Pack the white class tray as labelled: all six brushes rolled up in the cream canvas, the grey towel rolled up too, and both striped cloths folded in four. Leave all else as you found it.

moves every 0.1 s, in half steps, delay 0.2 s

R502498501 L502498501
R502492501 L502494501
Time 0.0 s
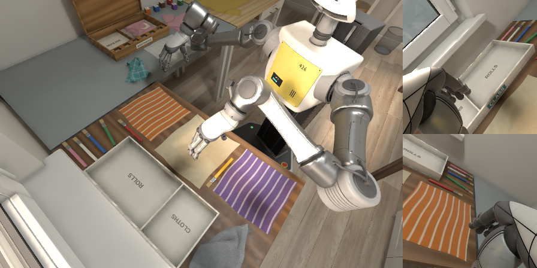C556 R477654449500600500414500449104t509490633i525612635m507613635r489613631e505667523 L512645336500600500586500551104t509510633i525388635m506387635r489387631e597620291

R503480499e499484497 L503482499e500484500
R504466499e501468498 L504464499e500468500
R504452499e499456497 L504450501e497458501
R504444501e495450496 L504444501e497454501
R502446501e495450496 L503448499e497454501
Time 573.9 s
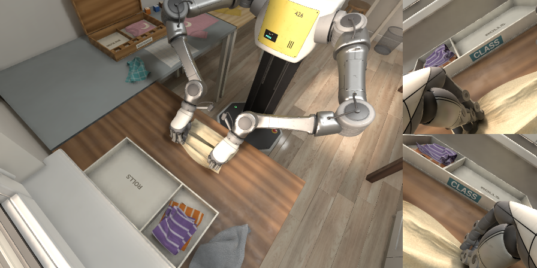C556 R488692367505599490436495423000t518548632i524560636m506558634r489555631e477605470 L521692341489599503564505577000t520444633i530446636m506451633r489450631e631625354

R494498494t501518492 L492498491t501481491
R494498494t501518492i498484494 L492498491t501481491
R494496492t501518492 L494498494t501481491
R492496491t501518492 L494498494t501481491r500499500
R492498493t501518491m500495498 L494498494t501482491
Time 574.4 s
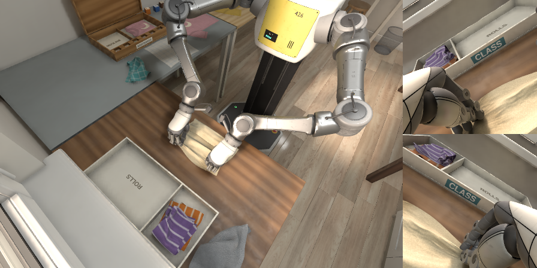C556 R486692365505599490437495423000t518548632i525559636m506558634r489554631e477605468 L519692338489599503563505577000t520442632i530445636m506452632r489450631e629625354

R494498494t502518491 L494498492t501482491
R496498494t502518491 L496498494t501482491
Rt502519492 Lt501482491
Rt502519492 Lt501488494i492513495m501500500
Rt502519492 Lt500489495i492512495
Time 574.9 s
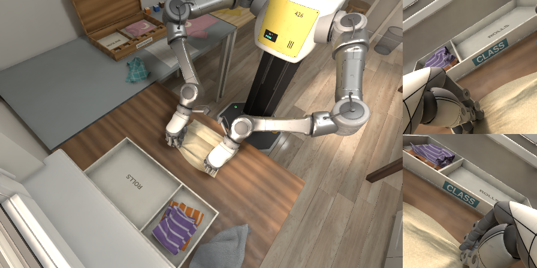C556 R484692363505599490436495423000t518548632i525559636m506557634r489554631e478605467 L517692336489599503564505577000t520442632i530445636m506452632r489449631e627625354

Rt502519492r500499500 Lt500495498i493510497m500498501
Rt502519491i497484493 Lt500495498
Rt502519491m500494498 L502496501t500495498
Rt502519491 L502488501t500494498
Rt502519491 L501482503t500494498
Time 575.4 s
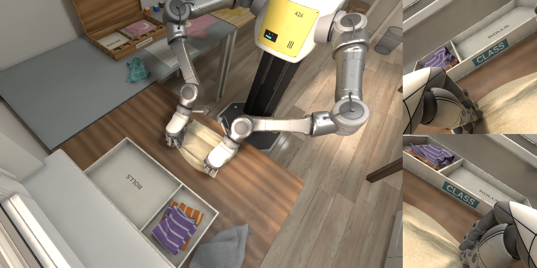C556 R485692363505599490436495423000t518548632i526559636m506558634r489553631e478605467 L517692336489599503564505577000t520444633i529442637m506451633r489449631e627625354

Rt502519491 L501486503t500493497i494513495
Rt502519491 Lt500490496i494515495m500499501
Rt502519491 Lt501487494i494517494m500501500
Rt502519491 Lt498510501i497505498m501494502r500496500
Rt502519491
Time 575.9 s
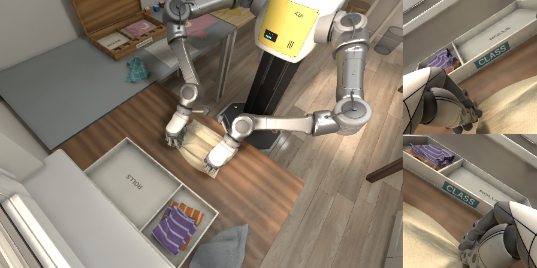C556 R485692363505599490436495423000t518548632i526559636m507558635r489553631e478605467 L517689336489599503563505577000t520444633i528441637m506451633r489449631e628623354

Rt502519491 Li497503499r500496500
Rt502519491 L501498503t499508502i498499500m500492503r500496500
Rt502519491 L503498505t499507501i500499500m500493503r500498500
Rt502519491 L503498505498500499500t498511501i499496500m500490503r500495500
Rt502519491 L503498503t499506500i501495501m500494502r500499500
